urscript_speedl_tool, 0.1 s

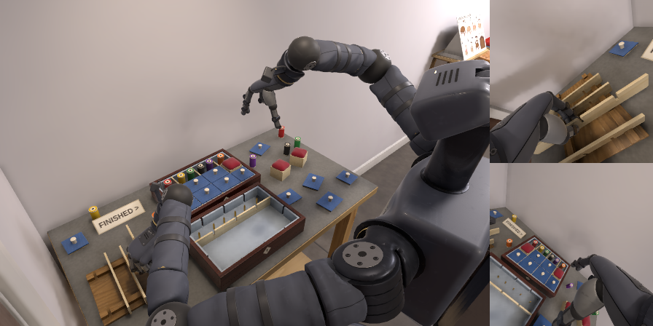R 47 428 775, 0 100 0, -73 0 69, 96, tips 15 -12 123, 23 106 124, 6 106 125, -10 40 66, -21 39 60. L -252 722 505, 0 100 0, 81 0 58, 0, tips 15 -40 124, 24 -55 126, 6 -55 125, -9 -40 60, -21 -39 54. Base. Camera 776, 0 60 80, 100 0 0

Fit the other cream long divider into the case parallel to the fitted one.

speedl(in_tool([0.000, 0.000, 0.000, 0.00, 0.00, 0.00]), a=5) # right
rq_move(0) # right
set_thumb([0.000, 0.000, 0.000]) # right
set_index([0.000, 0.000, 0.000]) # right
set_middle([0.000, 0.000, 0.000]) # right
set_ring([0.000, 0.000, 0.000]) # right
set_little([0.000, 0.000, 0.000]) # right
speedl(in_tool([-0.017, 0.075, -0.145, 0.04, -0.01, 0.44]), a=5) # left
rq_move(255) # left
set_thumb([0.000, 0.000, 0.000]) # left
set_index([0.000, 0.000, 0.000]) # left
set_middle([0.000, 0.000, 0.000]) # left
set_ring([0.000, 0.000, 0.000]) # left
set_little([0.000, 0.000, 0.000]) # left
set_base([0.000, 0.000, 0.00])
